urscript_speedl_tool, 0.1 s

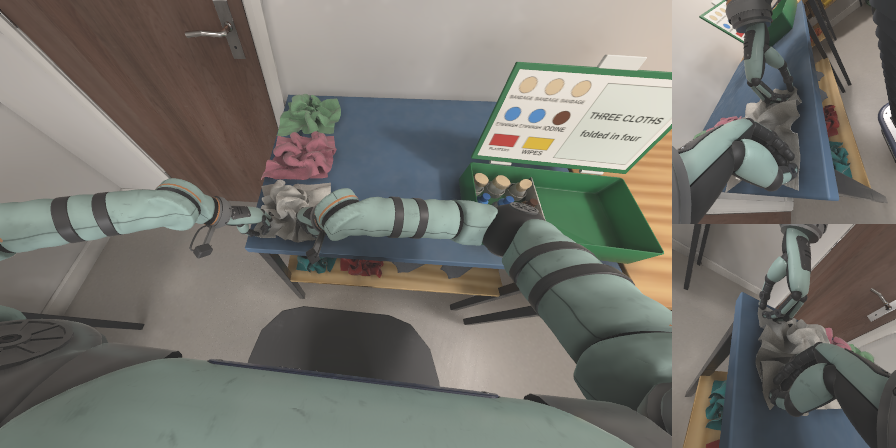R -66 509 246, 3 100 -3, -71 4 71, 6, tips 13 31 102, 18 49 104, 3 51 104. L -201 509 246, -4 100 -3, -86 -5 -50, 4, tips 13 -33 102, 18 -49 104, 3 -51 104. Base. Head 6 54. Camera 1341, -1 88 47, 100 1 0

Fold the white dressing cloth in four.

speedl(in_tool([0.005, -0.001, 0.005, 0.00, 0.00, 0.00]), a=5) # right
rq_move(221) # right
set_thumb([0.000, 0.000, 0.000]) # right
set_index([0.000, 0.000, 0.000]) # right
set_middle([0.000, 0.000, 0.000]) # right
speedl(in_tool([-0.001, 0.001, 0.006, 0.00, 0.00, 0.00]), a=5) # left
rq_move(255) # left
set_thumb([-0.006, 0.048, 0.027]) # left
set_index([0.004, -0.016, 0.010]) # left
set_middle([0.000, 0.000, 0.000]) # left
set_base([0.000, 0.000, 0.00])
set_head([0.00, 0.00])
